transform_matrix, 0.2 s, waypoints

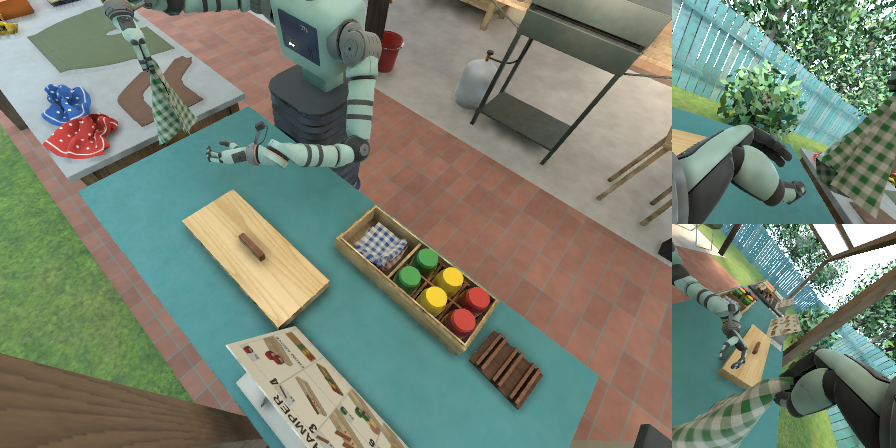R 600 -68 1144, 7 17 -98, 30 94 18, 0, tips 11 39 102, 18 46 104, 3 46 104. L 564 104 951, 1 -98 -22, -100 -1 0, 29, tips 13 -19 105, 18 -60 105, 4 -62 105. Base. Camera 883 836 1646, -44 -33 -83, -68 73 7
right matrix: -0.952 0.296 0.074 0.600 0.304 0.938 0.167 -0.068 -0.020 0.182 -0.983 1.144; gripper: 0.000; thumb: 0.011 0.039 0.102; index: 0.018 0.046 0.104; middle: 0.003 0.046 0.104
left matrix: 0.001 -1.000 0.008 0.564 -0.218 -0.008 -0.976 0.104 0.976 -0.001 -0.218 0.951; gripper: 0.029; thumb: 0.013 -0.019 0.105; index: 0.018 -0.060 0.105; middle: 0.004 -0.062 0.105
base: 0.000 0.000 0.000

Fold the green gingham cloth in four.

right matrix: -0.983 0.176 0.046 0.600 0.182 0.969 0.166 -0.068 -0.016 0.172 -0.985 1.143; gripper: 0.001; thumb: 0.014 0.043 0.100; index: 0.017 0.042 0.102
left matrix: 0.001 -1.000 0.008 0.563 -0.212 -0.008 -0.977 0.097 0.977 -0.001 -0.212 0.956; gripper: 0.031; thumb: 0.013 -0.018 0.104; index: 0.018 -0.062 0.105
